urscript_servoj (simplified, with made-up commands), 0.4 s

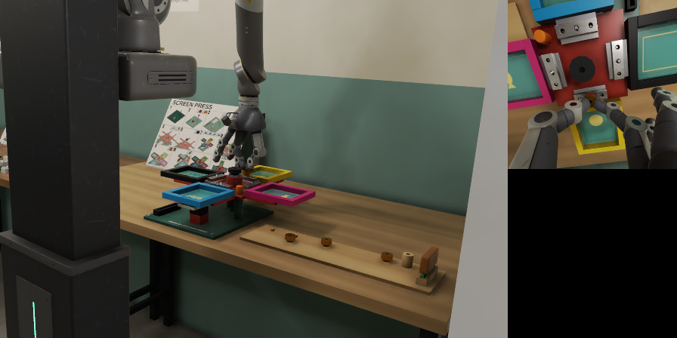R joints -2 56 13 98 -32 33 -58, 600 116 939, 0 0 -100, 18 98 0, 5, tips 0 -16 174, 30 107 170, 0 12 176, -30 110 169. Torso joints 976. Base. Camera -595 -775 1267, 79 57 -22, 59 -80 5
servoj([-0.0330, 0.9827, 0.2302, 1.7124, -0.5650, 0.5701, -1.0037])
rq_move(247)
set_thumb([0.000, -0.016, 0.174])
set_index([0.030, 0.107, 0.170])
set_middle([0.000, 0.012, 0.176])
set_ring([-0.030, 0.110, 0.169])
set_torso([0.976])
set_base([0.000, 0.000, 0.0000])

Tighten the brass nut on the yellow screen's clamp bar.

servoj([-0.1741, 0.9710, 0.0455, 1.7080, -0.2315, 0.5375, -0.2963])
rq_move(255)
set_thumb([0.000, -0.011, 0.172])
set_index([0.030, 0.097, 0.175])
set_middle([0.000, 0.000, 0.171])
set_ring([-0.030, 0.109, 0.170])
set_base([0.000, 0.000, -0.0001])
